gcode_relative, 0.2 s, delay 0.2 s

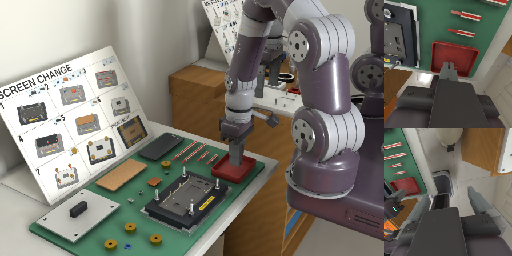R 346 -188 176, 0 0 -100, 0 -100 0, 94. L 322 27 51, -1 1 -100, 1 -100 -1, 2. Base. Camera -127 947 682, 47 -75 -47, -84 -54 1

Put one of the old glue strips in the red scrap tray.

T2 G91 G1 X0.3 Y0.4 Z0.3 A0.0 B0.0 C0.0 S4.5
